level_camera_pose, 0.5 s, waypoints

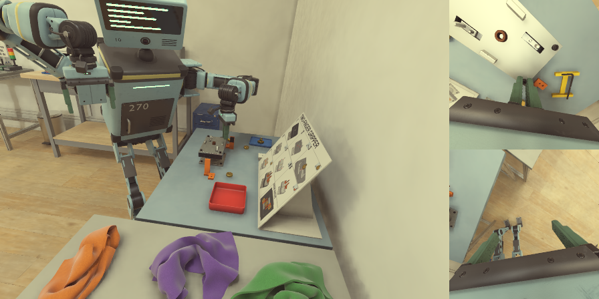R -408 237 727, 0 100 0, -80 0 -60, 110. L 33 439 1029, 1 100 0, -31 0 95, 8. Base. Camera 531, 3 45 89, 100 -7 0
R398559432500600500420500440110 L508610507501600500469500595008 B500500500

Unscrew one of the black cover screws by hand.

L508610507500600499400500508000
